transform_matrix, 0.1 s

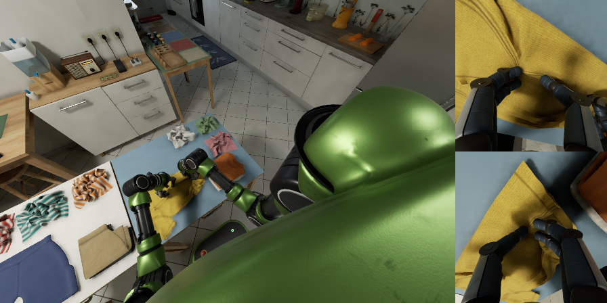R 479 -67 840, 0 0 -100, -74 -67 0, 8, tips 0 -13 146, 12 12 147, -12 12 146. L 480 67 839, 1 -1 -100, 33 -94 1, 30, tips 0 24 146, 12 -23 147, -12 -23 147. Base. Camera 88 -40 1637, 43 -31 -85, -58 -82 0
right matrix: 0.672 -0.741 0.004 0.479 -0.741 -0.672 0.002 -0.067 0.001 -0.004 -1.000 0.840; gripper: 0.008; thumb: 0.000 -0.013 0.146; index: 0.012 0.012 0.147; middle: -0.012 0.012 0.146
left matrix: 0.943 0.334 0.007 0.480 0.334 -0.943 -0.009 0.067 0.004 0.011 -1.000 0.839; gripper: 0.030; thumb: 0.000 0.024 0.146; index: 0.012 -0.023 0.147; middle: -0.012 -0.023 0.147
base: 0.000 0.000 0.000

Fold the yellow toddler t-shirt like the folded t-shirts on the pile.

right matrix: 0.672 -0.741 0.002 0.467 -0.741 -0.672 0.002 -0.068 0.000 -0.003 -1.000 0.840; gripper: 0.009; thumb: 0.000 -0.013 0.145; index: 0.012 0.012 0.146
left matrix: 0.942 0.334 0.003 0.480 0.334 -0.942 -0.007 0.067 0.000 0.007 -1.000 0.836; gripper: 0.032; thumb: 0.000 0.025 0.146
